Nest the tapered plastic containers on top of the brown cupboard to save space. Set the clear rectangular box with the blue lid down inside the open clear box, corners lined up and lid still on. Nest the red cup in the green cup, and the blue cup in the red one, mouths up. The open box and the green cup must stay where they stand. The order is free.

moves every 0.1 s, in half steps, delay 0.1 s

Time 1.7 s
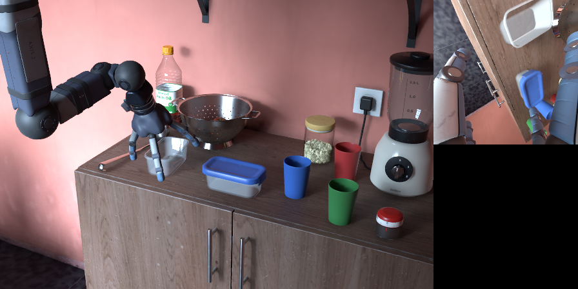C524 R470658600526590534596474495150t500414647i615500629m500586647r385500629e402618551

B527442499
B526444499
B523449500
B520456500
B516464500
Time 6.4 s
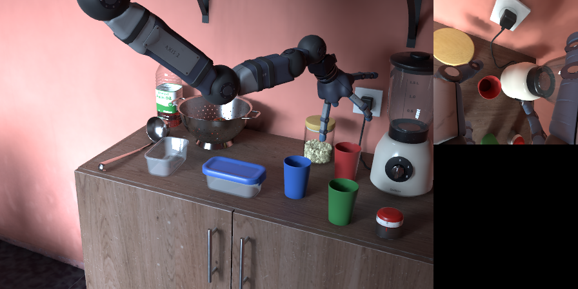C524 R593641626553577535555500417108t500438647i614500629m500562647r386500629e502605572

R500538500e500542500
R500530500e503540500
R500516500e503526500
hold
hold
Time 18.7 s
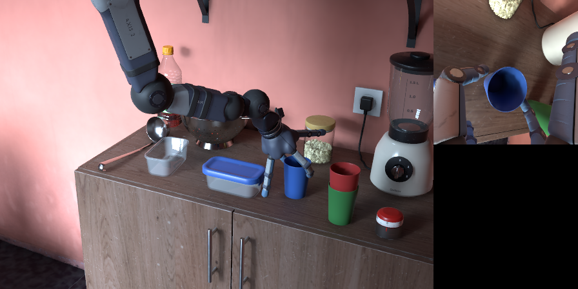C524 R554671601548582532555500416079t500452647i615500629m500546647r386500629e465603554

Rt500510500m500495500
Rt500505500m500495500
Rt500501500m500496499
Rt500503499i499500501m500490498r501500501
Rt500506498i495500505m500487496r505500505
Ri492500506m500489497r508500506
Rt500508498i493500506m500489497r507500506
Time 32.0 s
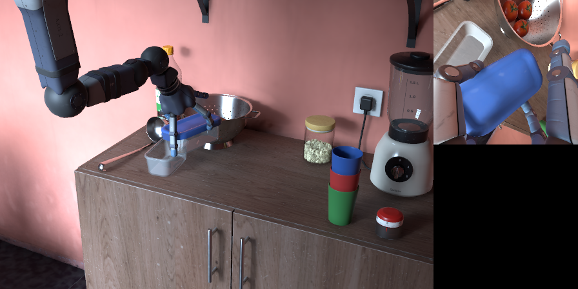C524 R480652632531584544591488459100t500439647i602500639m500555647r389500633e418606554

R441502541500444497500
R445508540502448499500
R455520533502462499500
R468526525503476500500
R483520513501488502500
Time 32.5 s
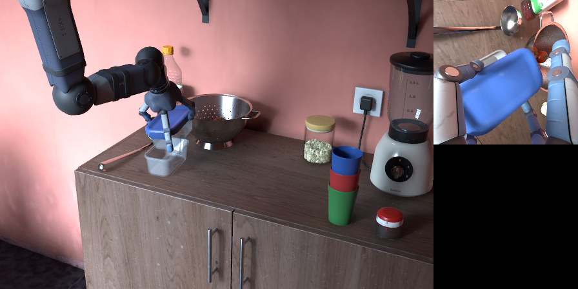C524 R466655642513583554599484501100t500439647i602500639m500555647r389500633e422605557

R496506505
hold
hold
hold
R496500501501506502500
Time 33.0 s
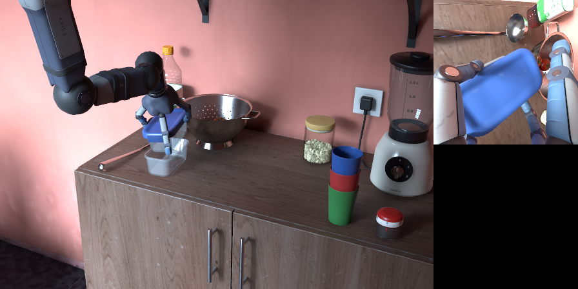C524 R465656643511583555599485504100t500439647i602500639m500555647r389500633e422605557

R494502499503512500500
R494508499
R499516498
R500518500500502500500
R496518498
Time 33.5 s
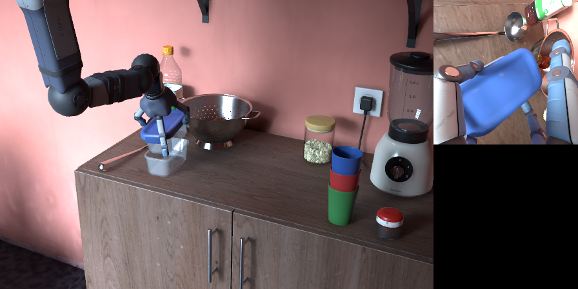C524 R464658643513582555599485498100t500439647i602500639m500555647r389500633e419606555

R495512496498500501500
R494510495498500504500
R502514499497500510500
R510520503494500515500
R514524505494500515500
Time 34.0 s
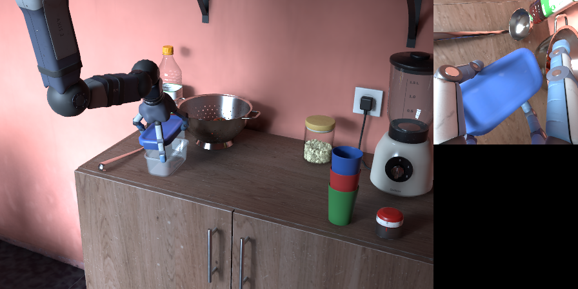C524 R463663642510584553599490498100t500439647i602500639m500555647r389500633e422605557

R511524504494500515500
R507520502496500511500
R506514505498500507500
hold
hold
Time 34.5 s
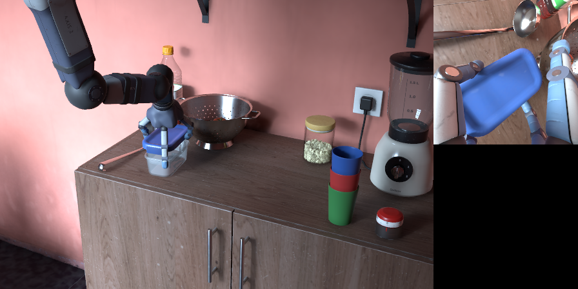C524 R465668643501587550600499498100t500439647i602500639m500555647r389500633e428604562

hold
Rt500505500m500492500
Rt500499500i501500500m499500500
Rm500501500
R499496498
R499478496t500499500i500500501m500501500
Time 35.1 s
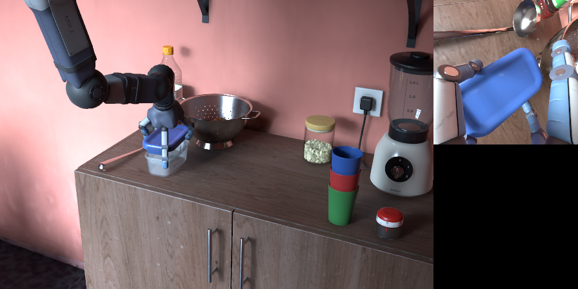C524 R465668643501587550600500498103t500437647i602500639m501557647r389500633e428604562

R499458488i498500501
R501452469510500500500t500495500i501500500m500505500
R501456449517500499500t500493500i506500496m500510500r498500498
R497470441518498501500t500491500i512500491m499513500r497500497
R497482454516498501500t500490500i509500493m499513500
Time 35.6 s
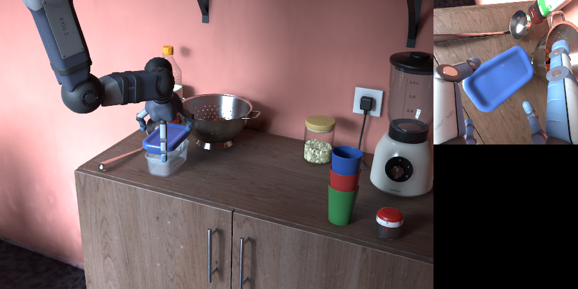C524 R465658636502582556600499498116t500431647i604500638m501563647r389500632e426605557

R499492473510500500500t500489500i506500495m499512500r498500498
Rt500491500i505500495m500512499
Rt500494500m500511499r499500499
Rt500494500i503500497m500509500
Rt500496500m500505500
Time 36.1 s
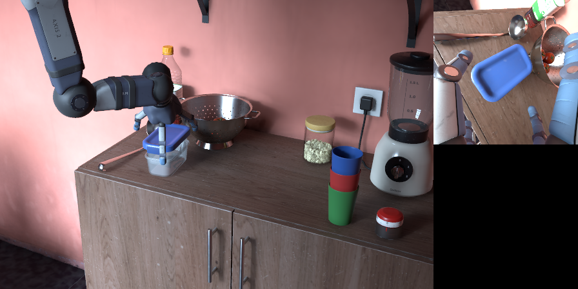C524 R465656631501579562600499498150t500417647i613500630m500583646r386500629e423605553

hold
hold
hold
hold
hold
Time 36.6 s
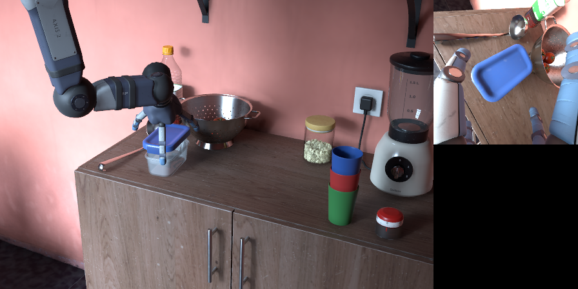C524 R465656631501579561600499498150t500414647i614500629m500586647r386500629e423605553

hold
hold
hold
hold
hold
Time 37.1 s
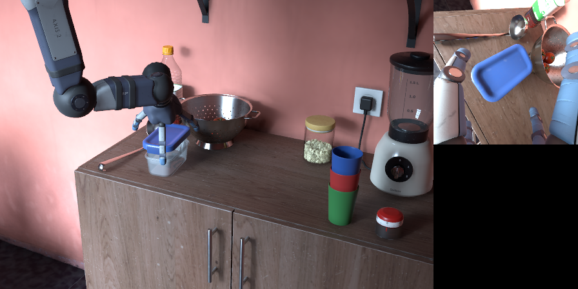C524 R465656631501579561600499498150t500414647i614500629m500586647r386500629e423605553

done
